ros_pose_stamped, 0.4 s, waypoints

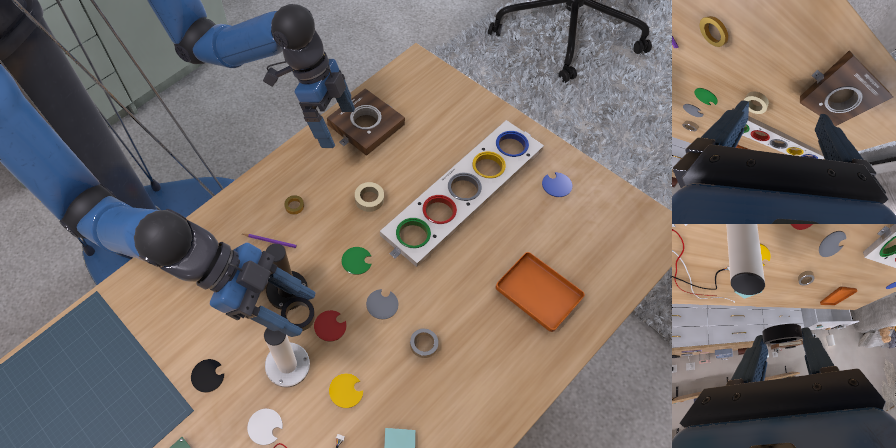R 637 -309 222, 79 6 -61, -7 100 0, 49. L 523 116 122, 33 -7 -94, 1 100 -7, 94. Base. Camera 864 -588 1059, -24 45 -86, 93 37 -6
right_pose: {position: {x: 0.6372, y: -0.3092, z: 0.2222}, orientation: {x: -0.030, y: 0.897, z: 0.016, w: 0.440}}
right_gripper: {position: 0.0493}
left_pose: {position: {x: 0.5232, y: 0.1161, z: 0.1220}, orientation: {x: 0.000, y: 0.985, z: -0.038, w: 0.170}}
left_gripper: {position: 0.0940}
base: {forward: 0.0000, left: 0.0000, turn_left: 0.000}

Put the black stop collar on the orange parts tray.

right_pose: {position: {x: 0.6389, y: -0.3082, z: 0.2220}, orientation: {x: -0.031, y: 0.898, z: 0.015, w: 0.439}}
right_gripper: {position: 0.0395}
left_pose: {position: {x: 0.5242, y: 0.1168, z: 0.1212}, orientation: {x: 0.000, y: 0.985, z: -0.038, w: 0.169}}
base: {forward: 0.0558, left: 0.0259, turn_left: 0.052}
